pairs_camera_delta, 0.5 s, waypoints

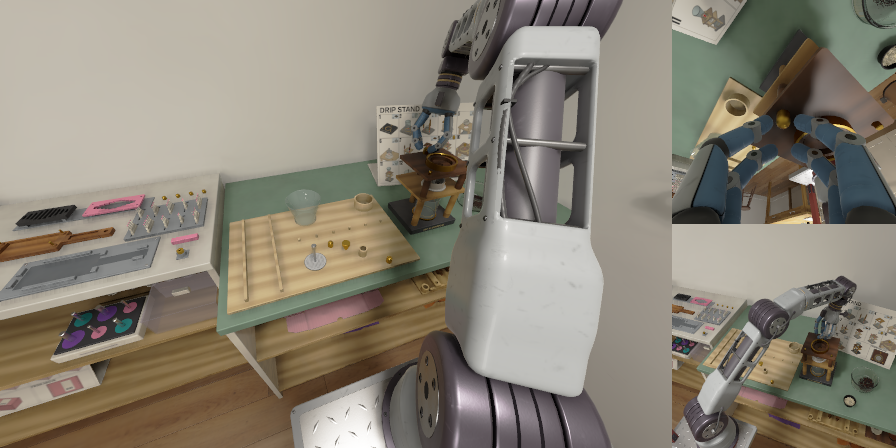R 268 -229 663, -18 88 43, 84 36 -39, 23, tips 19 -19 147, 18 19 147, -18 16 146, -18 -15 145. Head -18 43. Camera 1313, 0 -74 -68

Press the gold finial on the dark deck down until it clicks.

position x=-1 y=-11 z=-11 grip=+1 thumb thumb_x=+0 thumb_y=-1 thumb_z=+0 index index_x=+0 index_y=+0 index_z=+0 middle middle_x=+0 middle_y=+3 middle_z=+1 ring ring_x=+0 ring_y=-3 ring_z=+1 | head pan=-0.2 tilt=+0.0
